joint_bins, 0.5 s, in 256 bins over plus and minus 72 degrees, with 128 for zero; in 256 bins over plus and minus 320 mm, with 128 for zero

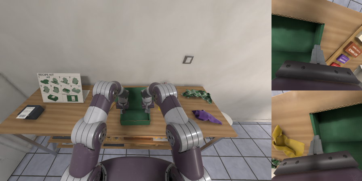R joints -15 44 21 76 -14 42 24, 512 -108 939, 1 -17 -99, -3 99 -17, 0. L joints -13 48 10 86 -14 39 24, 505 122 939, 0 15 -99, -1 99 15, 0. Torso joints 773. Base. Camera 21 1 1653, 72 0 -69, 0 -100 0

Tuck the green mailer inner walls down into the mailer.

157 111 133 143 151 108 82 83 153 104 136 155 155 109 24 41 128 128 128 128
